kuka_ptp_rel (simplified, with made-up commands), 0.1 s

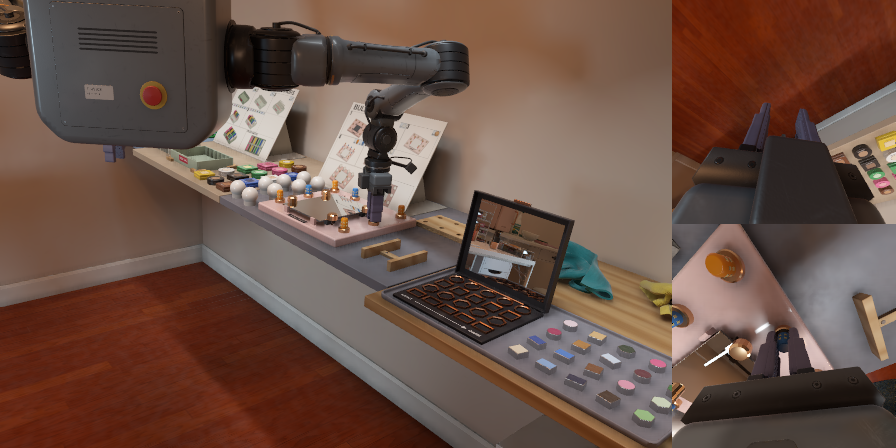R joints 92 78 -116 107 -67 -6 10, 375 -457 50, 0 0 -100, -95 -32 0, 17. L joints 111 43 -126 105 -66 9 -128, 480 270 142, 0 0 -100, 99 -12 0, 38. Torso joints 496. Base. Camera -1100 -422 543, 94 4 -33, 6 -100 5

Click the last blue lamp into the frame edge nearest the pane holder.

R: GRIP(29.7)
